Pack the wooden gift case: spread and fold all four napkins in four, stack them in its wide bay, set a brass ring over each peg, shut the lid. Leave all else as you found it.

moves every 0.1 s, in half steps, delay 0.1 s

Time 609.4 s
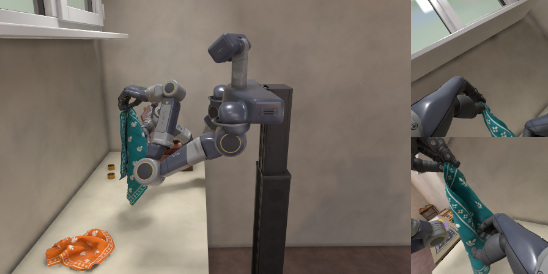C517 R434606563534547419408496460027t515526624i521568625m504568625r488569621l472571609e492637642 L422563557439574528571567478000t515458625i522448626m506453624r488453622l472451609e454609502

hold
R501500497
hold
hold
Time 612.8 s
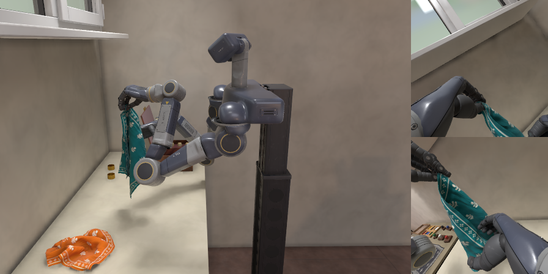C517 R435604568502547412400497496066t515506624i521587626m504587625r488587622l472590609e504644636 L422563557439574528571567478000t515458625i522448626m506453624r488453622l472451609e454609502

R506498499500518500500
R506498499501512502500e507504496
R504498498501506502500
hold
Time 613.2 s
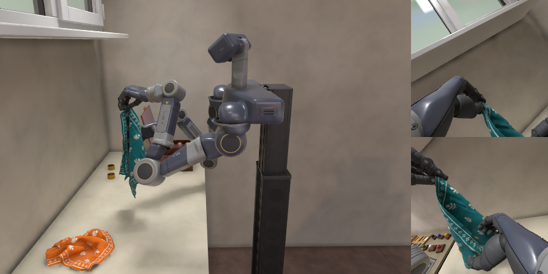C517 R436604568491547412400496508066t515506624i521587626m504587625r488587622l472590609e506646634 L422563557439574528571567478000t515458625i522448626m506453624r488453622l472451609e454609502

hold
hold
hold
hold
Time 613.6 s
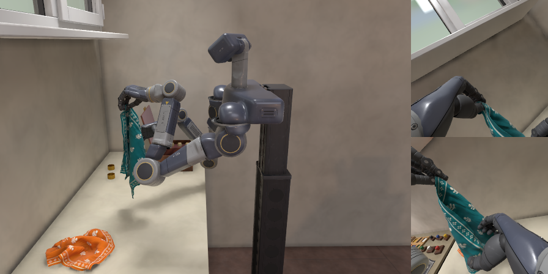C517 R436604568491547412400496508066t515506624i521587626m504587625r488587622l472590609e506646634 L422563557439574528571567478000t515458625i522448626m506453624r488453622l472451609e453609502

hold
hold
hold
hold
